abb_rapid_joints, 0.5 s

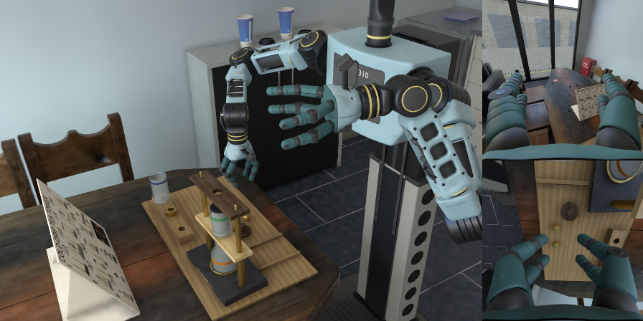R joints 55 63 -77 124 67 -84 58, 370 -216 199, 0 0 -100, 100 5 0, 41, tips 18 -29 131, 19 29 131, -19 29 131, -19 -29 131. L joints 29 47 14 131 -120 67 -76, 517 270 645, 93 -37 -7, -37 -93 2, 112, tips 19 66 131, 19 -66 131, -19 -66 131, -19 66 131. Torso joints 759. Base. Camera 900 886 992, -38 -77 -51, -88 47 -6
T_ROB_R: MoveAbsJ [55.0,62.7,-76.6,124.1,66.7,-83.6,58.0], vmax, fine, tool0;
T_ROB_R: g_MoveTo 41.3;
T_ROB_R: Set_thumb [18.5,-28.8,130.7];
T_ROB_R: Set_index [18.6,28.7,130.7];
T_ROB_R: Set_middle [-18.6,28.7,130.7];
T_ROB_R: Set_ring [-18.6,-28.7,131.1];
T_ROB_L: MoveAbsJ [29.1,46.8,14.3,131.3,-119.6,66.6,-76.2], vmax, fine, tool0;
T_ROB_L: g_MoveTo 111.7;
T_ROB_L: Set_thumb [18.6,66.1,131.0];
T_ROB_L: Set_index [18.6,-66.1,131.0];
T_ROB_L: Set_middle [-18.6,-66.1,131.0];
T_ROB_L: Set_ring [-18.6,66.1,131.0];
Set_torso [759.4];
Set_base [0.0,0.0,0.0];

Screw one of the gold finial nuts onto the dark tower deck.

T_ROB_R: MoveAbsJ [44.0,62.6,-85.1,112.4,54.5,-65.7,53.8], vmax, fine, tool0;
T_ROB_R: g_MoveTo 41.7;
T_ROB_R: Set_thumb [18.5,-29.0,130.8];
T_ROB_R: Set_index [18.6,29.0,130.6];
T_ROB_R: Set_middle [-18.6,28.9,130.6];
T_ROB_R: Set_ring [-18.6,-29.2,130.4];
T_ROB_L: MoveAbsJ [29.2,46.8,14.2,131.3,-119.7,66.6,-76.1], vmax, fine, tool0;
T_ROB_L: Set_index [18.6,-66.2,131.0];
T_ROB_L: Set_middle [-18.6,-66.2,131.0];
Set_base [-0.1,-0.1,0.0];
